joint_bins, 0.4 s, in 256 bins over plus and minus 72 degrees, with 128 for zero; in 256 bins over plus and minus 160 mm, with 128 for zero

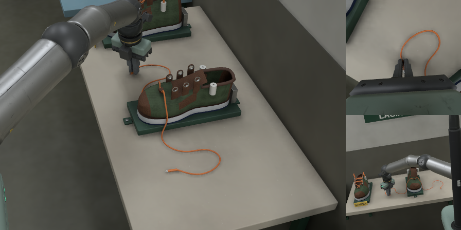R joints -40 76 24 40 -27 60 13, 551 550 17, 10 9 -99, 69 -72 0, 5. Torso joints 533. Camera 235 -607 932, 27 68 -68, 95 -32 5

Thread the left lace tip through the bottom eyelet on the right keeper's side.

132 123 132 141 126 131 127 0 128
